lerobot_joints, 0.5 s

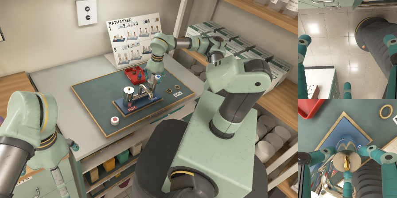R joints 102 81 -99 121 -123 111 20, 364 -416 124, 0 0 -100, -96 28 0, 51, tips 0 -35 146, 29 16 147, -27 16 146. L joints 115 54 -88 121 -110 126 -64, 379 247 271, 0 0 -100, 0 -100 0, 142, tips 0 82 147, 71 -41 147, -71 -41 147. Torso joints 376. Base. Camera 115 401 818, 21 -69 -69, -90 -42 14
{"right_j1.pos": 101.9, "right_j2.pos": 80.6, "right_j3.pos": -99.1, "right_j4.pos": 120.8, "right_j5.pos": -122.9, "right_j6.pos": 110.9, "right_j7.pos": 20.1, "right_grip.pos": 36, "right_thumb_x.pos": 0.0, "right_thumb_y.pos": -34.8, "right_thumb_z.pos": 146.3, "right_index_x.pos": 28.9, "right_index_y.pos": 16.5, "right_index_z.pos": 146.7, "right_middle_x.pos": -27.4, "right_middle_y.pos": 16.5, "right_middle_z.pos": 146.3, "left_j1.pos": 115.3, "left_j2.pos": 53.6, "left_j3.pos": -88.2, "left_j4.pos": 121.2, "left_j5.pos": -109.7, "left_j6.pos": 125.6, "left_j7.pos": -64.0, "left_grip.pos": 100, "left_thumb_x.pos": 0.0, "left_thumb_y.pos": 82.0, "left_thumb_z.pos": 146.6, "left_index_x.pos": 71.1, "left_index_y.pos": -41.1, "left_index_z.pos": 146.5, "left_middle_x.pos": -71.1, "left_middle_y.pos": -41.0, "left_middle_z.pos": 146.5, "t1.pos": 375.9, "forward.pos": 0.0, "left.pos": 0.0, "turn_left.pos": 0.0}

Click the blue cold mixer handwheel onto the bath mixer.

{"right_j1.pos": 113.2, "right_j2.pos": 82.3, "right_j3.pos": -102.0, "right_j4.pos": 112.5, "right_j5.pos": -125.0, "right_j6.pos": 122.4, "right_j7.pos": 3.8, "right_grip.pos": 43, "right_thumb_x.pos": 0.0, "right_thumb_y.pos": -39.4, "right_thumb_z.pos": 146.3, "right_index_x.pos": 33.6, "right_index_y.pos": 19.3, "right_index_z.pos": 146.7, "right_middle_x.pos": -33.1, "right_middle_y.pos": 19.3, "right_middle_z.pos": 146.3, "left_j1.pos": 115.3, "left_j2.pos": 53.5, "left_j3.pos": -88.1, "left_j4.pos": 121.2, "left_j5.pos": -109.7, "left_j6.pos": 125.7, "left_j7.pos": -64.0, "left_grip.pos": 100, "left_thumb_x.pos": 0.0, "left_thumb_y.pos": 82.0, "left_thumb_z.pos": 146.6, "left_index_x.pos": 71.1, "left_index_y.pos": -41.1, "left_index_z.pos": 146.5, "left_middle_x.pos": -71.1, "left_middle_y.pos": -41.0, "left_middle_z.pos": 146.5, "t1.pos": 375.8, "forward.pos": -0.1, "left.pos": -0.1, "turn_left.pos": 0.0}
